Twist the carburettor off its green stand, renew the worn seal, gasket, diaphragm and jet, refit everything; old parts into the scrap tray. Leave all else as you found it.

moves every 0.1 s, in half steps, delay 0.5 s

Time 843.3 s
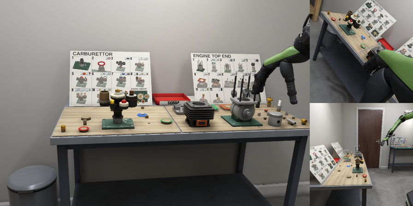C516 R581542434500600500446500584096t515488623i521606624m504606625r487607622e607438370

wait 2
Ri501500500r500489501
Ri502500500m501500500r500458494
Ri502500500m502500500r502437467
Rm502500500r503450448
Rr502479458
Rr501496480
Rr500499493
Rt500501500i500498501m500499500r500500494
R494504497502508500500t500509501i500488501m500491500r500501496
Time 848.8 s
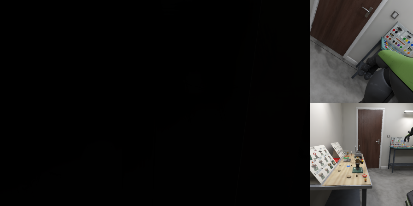C516 R622527332509600500599491510063t515508624i524585626m506586625r490540566e614483257

B514500501
B521500501
B528500501
B535500501
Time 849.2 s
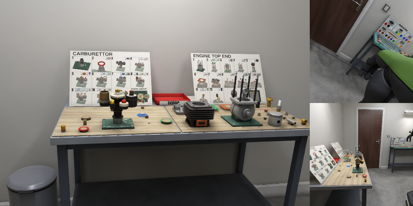C516 R625526325509600499600491504063t515508624i524585626m506586625r490540566e613484253

B541500500
B547500500
B552500500
B558500501
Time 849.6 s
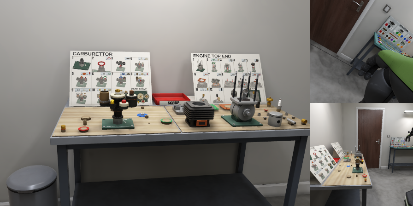C516 R627526332509600499600491504063t515508624i524585626m506586625r490540566e615484261

B561500501
B565500501
B567500501
R499500501 B569500501
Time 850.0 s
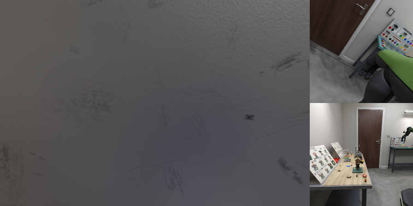C516 R632526351509600499600491504063t515508624i524585626m506586625r490540566e621484281

B571500500
B571500500
B570500501
B569500501
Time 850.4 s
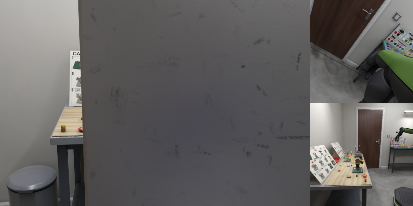C516 R640526378509600499600491504063t515508624i524585626m506586625r490540566e629484308

B567500501
R499500499500500500500 B565500501
B562500501
B558500500
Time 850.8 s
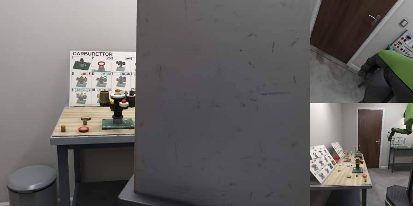C516 R648526408509600499600491504063t515508624i524585626m506586625r490540566e637484339

B553500500
B548500500
B542500501
B536500501
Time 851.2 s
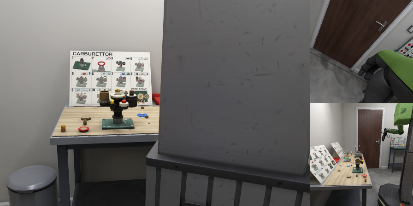C516 R656526437509600499600491505063t515508624i524585626m506586625r490540566e645484367

B530500500
B522500500
B515500500
B508500500
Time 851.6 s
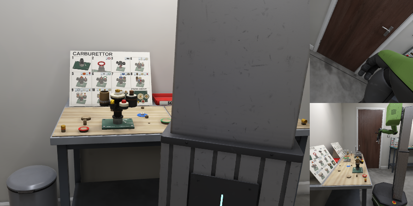C516 R662527459509600499600491505063t515508624i524585626m506586625r490540566e651484388

B502500501
B500500505
B500500511
B500500518
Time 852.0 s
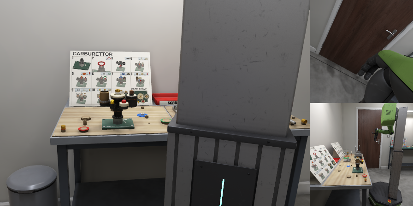C516 R665527471509600499600491505063t515508624i524585626m506586625r490540566e653484398

B500500524
R500500503 B500500529
B500500534
B500500539
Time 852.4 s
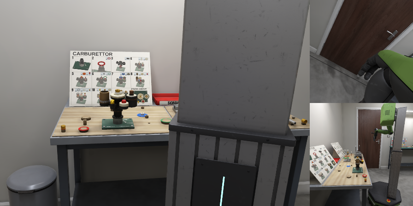C516 R665526472509600499599491506063t515508624i524585626m506586625r490540566e654484400

R498498501 B500500545
B500500550
B500500554
B500500558
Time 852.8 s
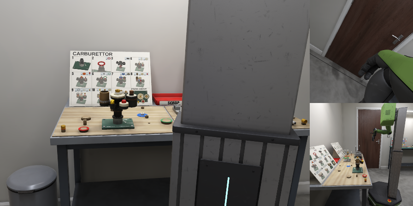C516 R661526482509600500599491514063t515508624i524585626m506586625r490540566e656484409

B500500563
B500500567
R498500501 B500500570
B500500573
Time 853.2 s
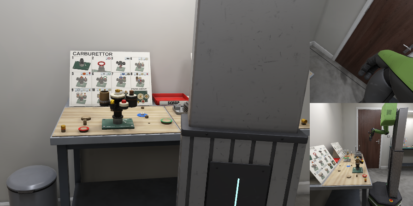C516 R652526497509600501596491527063t515508624i524585626m506586625r490540566e658484425

B500500576
B500500579
B500500580
B500500582
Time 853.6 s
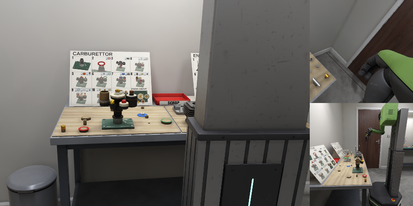C516 R637526515508600503588491546063t515508624i524585626m506586625r490540566e656484447

B500500584
R498500500 B500500584
B500500585
B500500584
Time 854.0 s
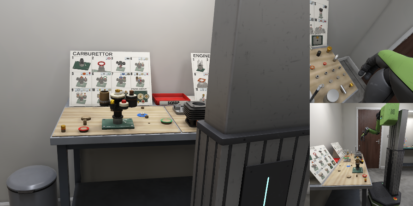C516 R611526535507600505573491567063t515508624i524585626m506586625r490540566e649484471

B500500584
B500500583
B500500582
B500500580
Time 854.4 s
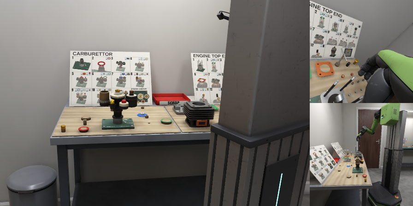C516 R586526545506600506556492582063t515508624i524585626m506586625r490540566e635485494

B500500578
B500500576
B500500573
B500500569
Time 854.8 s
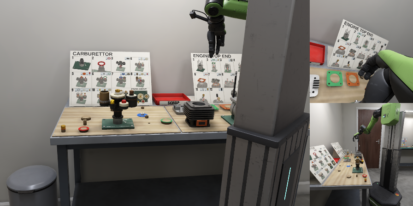C516 R555526550504600507533492594063t515508624i524585626m506586625r490540566e615485513

B500500565
B500500562
B500500558
R502500499 B500500553
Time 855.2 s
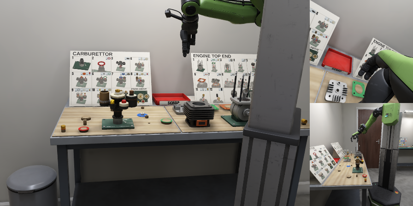C516 R526526547502600508510492599063t515508624i524585626m506586625r490540566e594485526

B500500548
B500500543
R500500500 B500500538
B500500533
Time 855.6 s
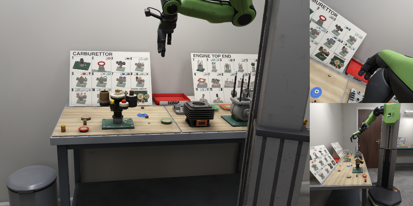C516 R503526540501600509490492599063t515508624i524585626m506586625r490540566e575485532

B500500527
B500500521
R502500499 B500500516
R503500501 B500500510
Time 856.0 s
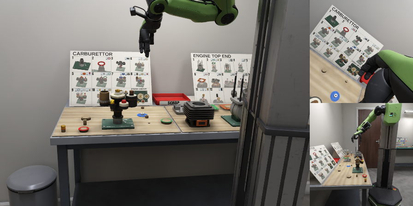C516 R488526532499600509476491597063t515508624i524585626m506586625r490540566e561484534

B500500504
hold
hold
E493504
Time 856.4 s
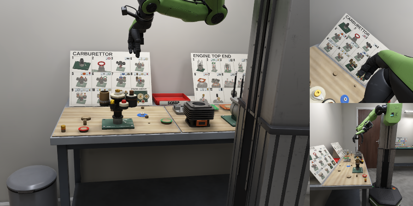C516 R480526526499600509469491595063t515508624i524585626m506586625r490540566e553484535

E471518
E443536
E424548
E427546
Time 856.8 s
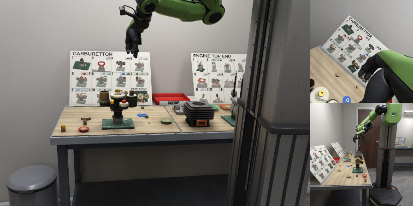C516 R479526526499600509468491594063t515508624i524585626m506586625r490540566e553484535

E450531
hold
hold
hold
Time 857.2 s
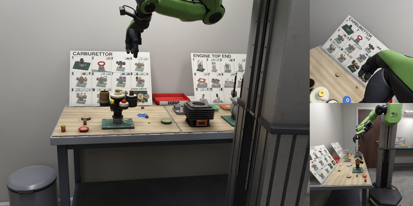C516 R479526526499600509468491594063t515508624i524585626m506586625r490540566e553484535

hold
hold
hold
hold
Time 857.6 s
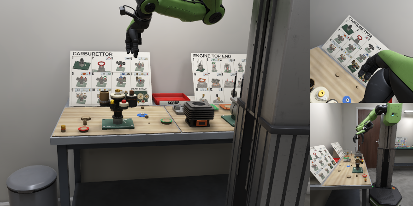C516 R479526526499600509468491594063t515508624i524585626m506586625r490540566e553484535

R500508500e500508500
R500524500e500524500
R500538500e500538500
R500548500e501544499
R499554499e503546497
R500552497e503546497
R500544497e501544499
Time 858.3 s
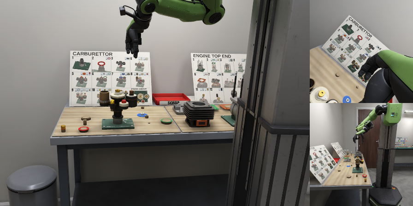C516 R479528526499600509468491594063t515508624i524585626m506586625r490540566e553486535

R500544497e500544500
R500544497e500544500
R501536499e497542500
R500520500e496530502
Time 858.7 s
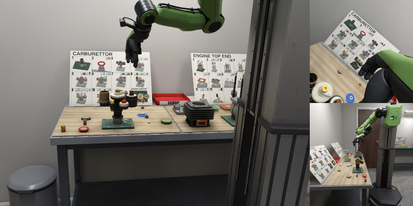C516 R479539526499600508468492594063t515508624i524585626m506586625r490540566e553496535

R499506499
hold
hold
hold
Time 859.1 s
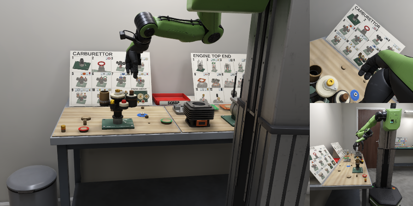C516 R479549526499600508468492594063t515508624i524585626m506586625r490540566e553506535

R498526509497508500500t500501500i500499500m500498500
R496550516493516499500t500507500i500498500m500497500
R496564516492518500500t500501500i500499500m500499500
R498572514490514499500
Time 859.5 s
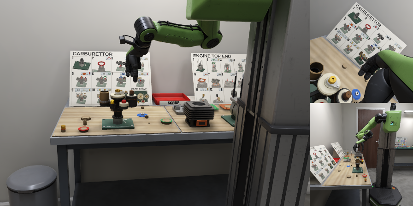C516 R479550526499600509468491594063t515508624i524585626m506586625r490540566e553507535

R499572510490508499500
R499566504490500499500t500499500
R497552506494490500500
R496536510497482500500
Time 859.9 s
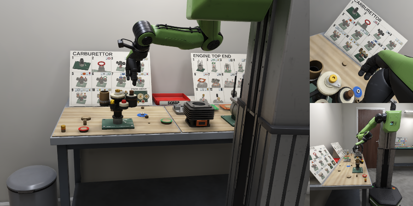C516 R479557528500600505475495597058t515511624i524584626m506584625r490540566e553512531

R496518516501472501500
R494506521506462503500
R488500525507454504500
R484500529507446504500t498507500
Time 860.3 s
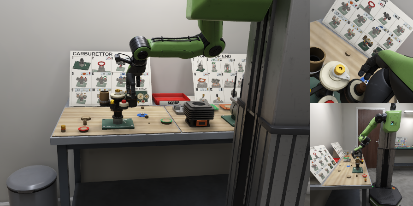C516 R478572529501600498478502598060t515510624i524584626m506584625r490540566e555516526

R480502533507442504500t496512500
R476502532506442505500t496514500
R474502525503448506500t496515500
R474500517502456504500t498512500
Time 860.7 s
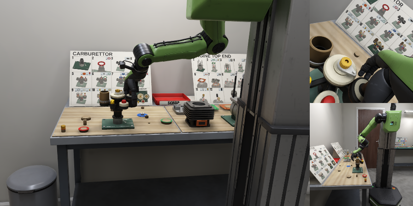C516 R477576533499600500456500590068t518501624i524584626m506584625r490540566e558508532

R483498506500474503500t500507500
R493496499t501505500
R501486496501512499500t502502500
R508472494503526497500t503501500
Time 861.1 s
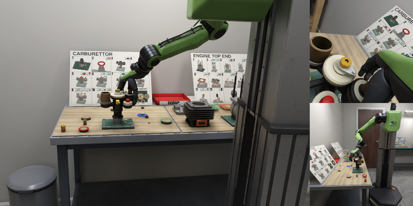C516 R473576538495600503423494563061t514508624i524584626m506584625r490540566e557494543

R507448493508526497500t503499500
R501432490514522499500t502494500i500502499m500502500
R487442469511526502500t501491500i500504499m500504500
R475462450503532503500t500492500i500504500
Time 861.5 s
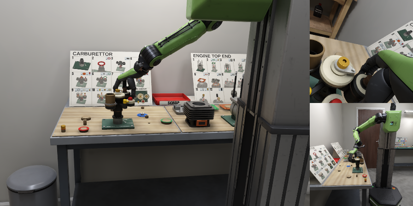C516 R470575540494600503416493553054t512515624i524584626m506584625r490540566e555490545

R472478444494530500500
R473490453490524499500
R482498472493514499500
R493500490
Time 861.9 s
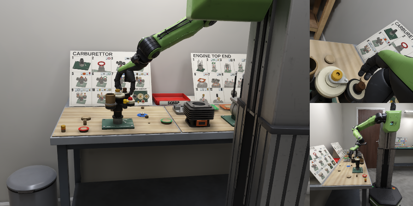C516 R470564538495599511426489566058t515512624i524585625m506585625r490540566e552490546

hold
R503500500500500500500
hold
R500508497501488501500
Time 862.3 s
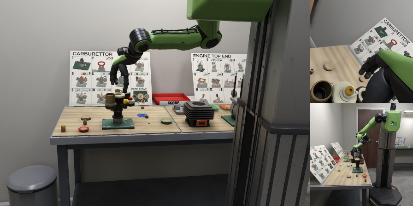C516 R465560527497600507441492580067t515506624i524589625m506588625r490540566e551512531

R501516499503474503500
R503522500503464503500
R503526497502460504500
R500532497499468501500
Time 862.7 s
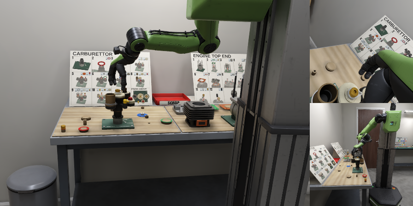C516 R465560527498600507441493581067t515506624i524589625m506588625r490540566e550512531

R499536499499482499500
R499536499
R500534500497498497500t500504500i500498500m500498500
R500522500t500507500i500495500m500495500
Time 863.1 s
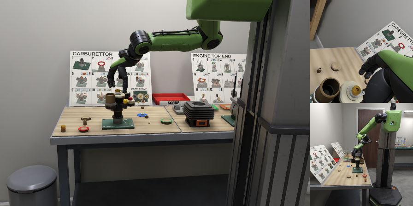C516 R465563526495600507426491566067t515506624i524589625m506588625r490540566e555505536

hold
Rt500505500i500495500m500495500
Rt500504500i500495500m500495500
Rt500504500i500495500m500495500
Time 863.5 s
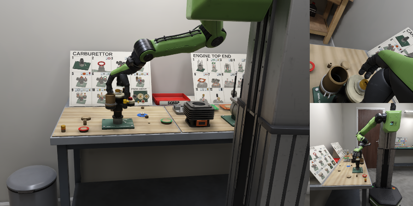C516 R465571526495600506418492557067t515506624i524589625m506588625r490540566e557508533

Rt500504500i500495500m500495500
Rt500503500i500501500m500495500
Rt500499500i500501500m500495500
Rt500501500i500498500m500499500
